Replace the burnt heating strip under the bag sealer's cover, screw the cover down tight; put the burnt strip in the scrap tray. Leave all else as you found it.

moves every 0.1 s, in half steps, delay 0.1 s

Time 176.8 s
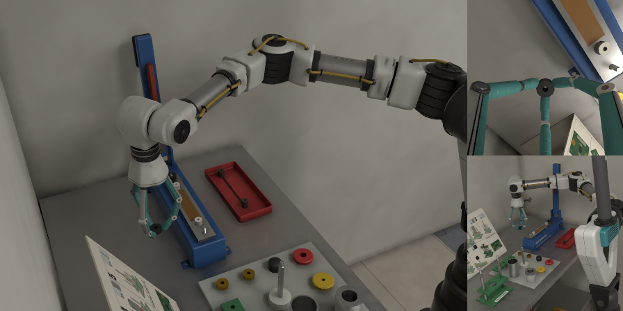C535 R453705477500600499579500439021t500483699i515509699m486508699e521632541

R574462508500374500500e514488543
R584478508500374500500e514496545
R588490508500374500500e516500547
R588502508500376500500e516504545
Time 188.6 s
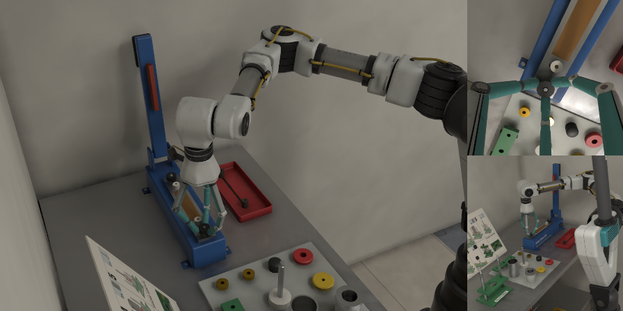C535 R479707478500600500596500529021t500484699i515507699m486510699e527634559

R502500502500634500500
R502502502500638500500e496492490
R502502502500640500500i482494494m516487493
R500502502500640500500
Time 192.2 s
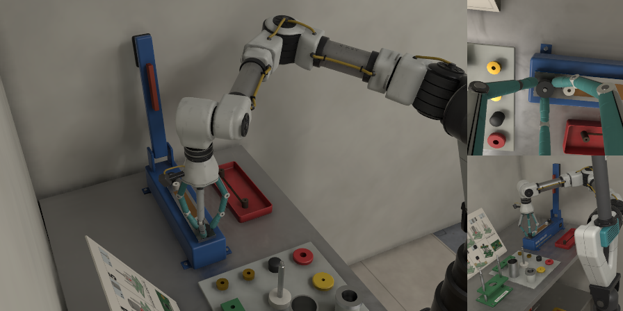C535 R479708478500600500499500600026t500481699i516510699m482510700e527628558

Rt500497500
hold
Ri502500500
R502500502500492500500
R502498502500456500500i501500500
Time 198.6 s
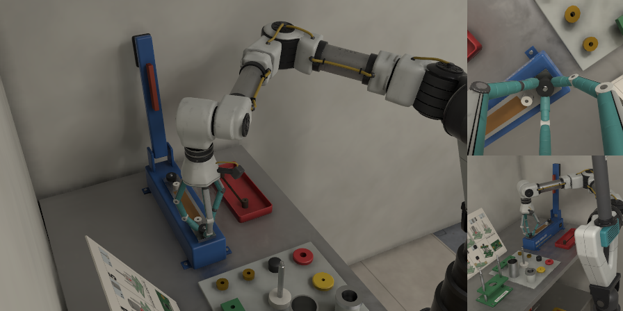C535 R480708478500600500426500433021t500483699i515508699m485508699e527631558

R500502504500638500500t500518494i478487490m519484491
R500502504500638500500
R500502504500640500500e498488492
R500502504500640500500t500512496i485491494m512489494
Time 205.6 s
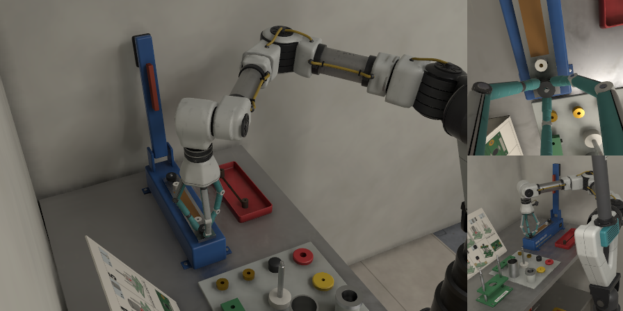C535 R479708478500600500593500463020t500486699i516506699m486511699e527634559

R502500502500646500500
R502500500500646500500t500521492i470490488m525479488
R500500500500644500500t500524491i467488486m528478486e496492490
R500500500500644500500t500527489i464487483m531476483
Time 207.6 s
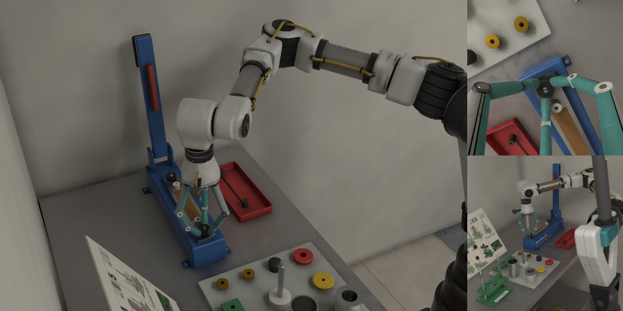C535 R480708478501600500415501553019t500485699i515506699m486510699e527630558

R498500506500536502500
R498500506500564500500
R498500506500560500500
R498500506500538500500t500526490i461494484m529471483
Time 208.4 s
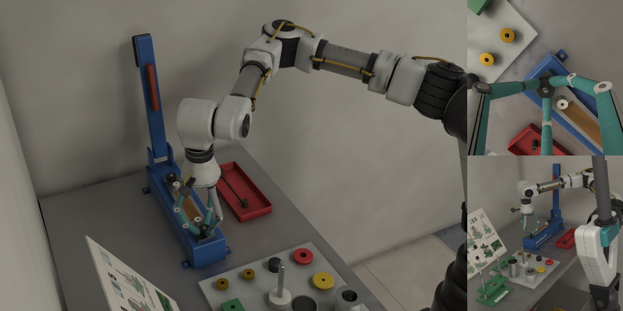C535 R480708477500600500436501577019t500486699i515505699m486512699e527631559

R498500506500526500500i460499484m527467482
R498500506500548500500e496492490
R498500506500546500500
Rt501525490i460500484m526465482
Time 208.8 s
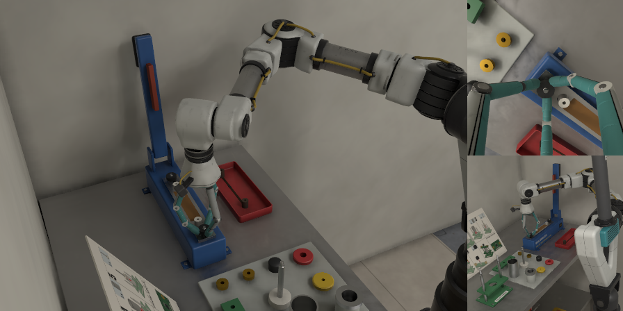C535 R480708477500600500448501585019t500486699i515505698m486512699e527630558

hold
R500500508500506502500t501525490i459502484m525464482
hold
hold
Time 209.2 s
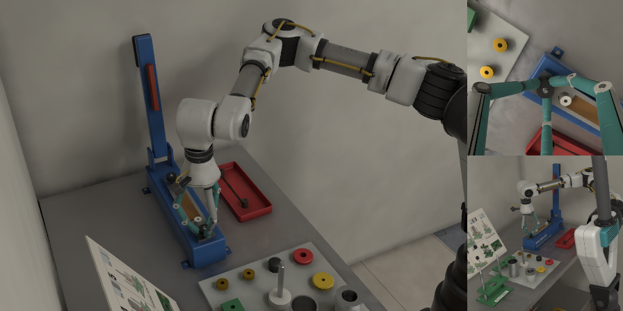C535 R480708477500600500454500589019t500485699i515505698m486512699e527630558

Rt501525490m525463481
Rt500513496i480497494m516484493
R500498506t500501500i500500501m500500501
R500496506t500499500i501501500m499500500
R498492506t500499500m498500500
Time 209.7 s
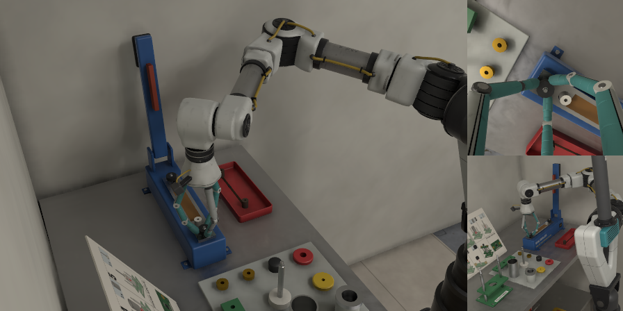C535 R480708478500600500455500589022t500484699i517503699m486513700e527630559

R500482506t500499499i500503499m497500499
R500466504t500499499i501503499
R502446508t500492499i507507500m492503500
R503426516t500485501i511509501m488505501
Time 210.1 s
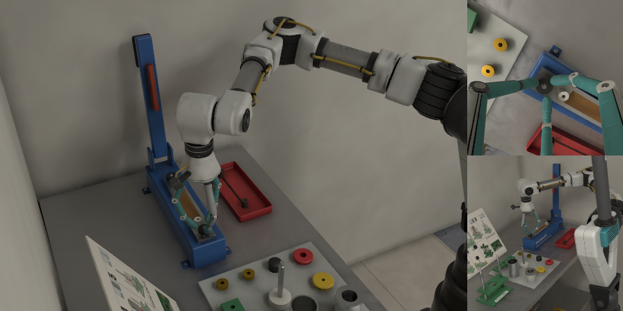C535 R479704478500600500455500589027t500481698i518507698m483513699e527629559

R506410534t500485501i512510501m487505501
R511398557m491503500e523464529
R514400577t500496500e530464542
R516410589
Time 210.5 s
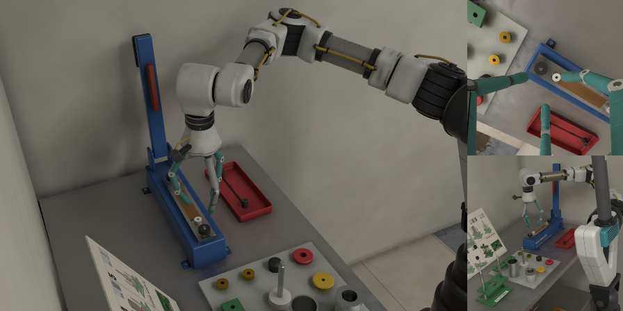C535 R480689484499600499455500589058t500465699i530517699m469518700e530625562

R516428587
R512444577
R511462557
R506478532
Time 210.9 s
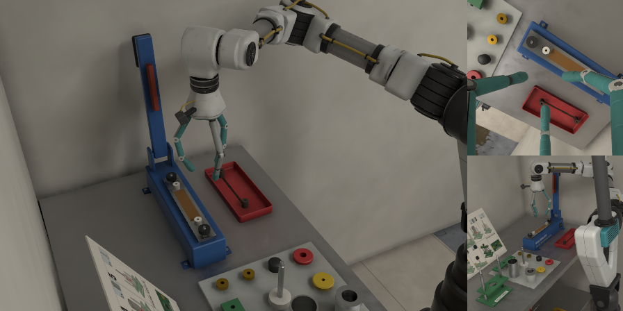C535 R483677497499600499455500589060t500464699i531518699m469519699e536622572

hold
hold
hold
hold
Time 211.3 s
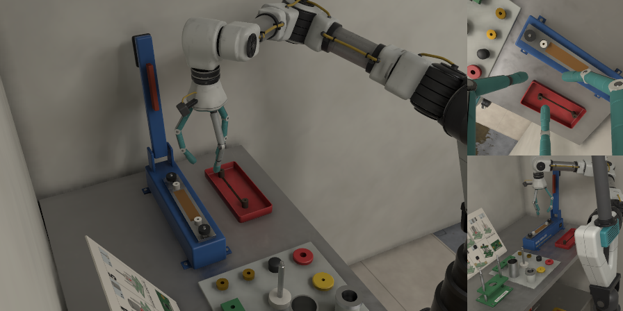C535 R483675499500600499455500589060t500464699i531518699m469519699e538622574

hold
hold
hold
hold
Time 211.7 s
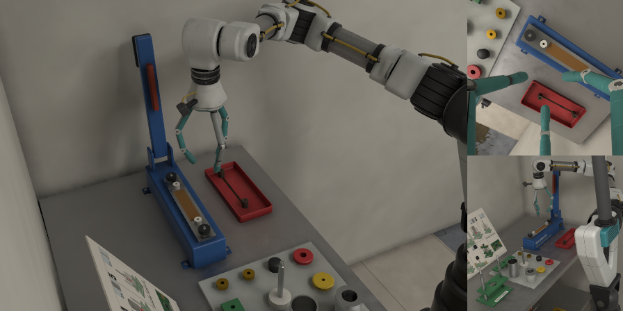C535 R483675499500600500455500589060t500464699i531518699m469519699e538621574

hold
hold
hold
hold
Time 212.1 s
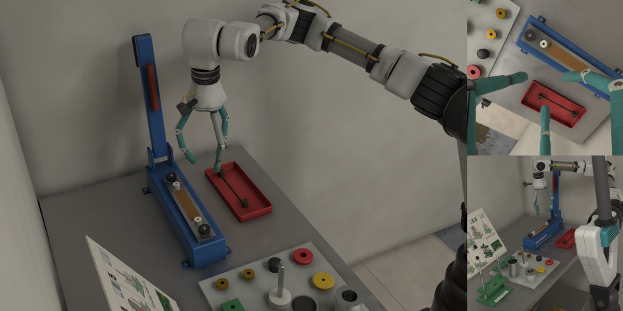C535 R483675499500600500455500589060t500464699i531518699m469519699e538621574

done
